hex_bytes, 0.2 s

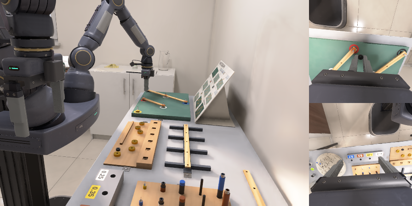R -216 174 413, 0 100 0, 13 0 99, 110. L -37 340 1307, 0 100 0, 11 0 99, 15. Base. Camera 430, 1 31 95, 100 -4 0

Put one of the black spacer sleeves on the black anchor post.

80080080080080080000080DA687FA800800800FFF800800800
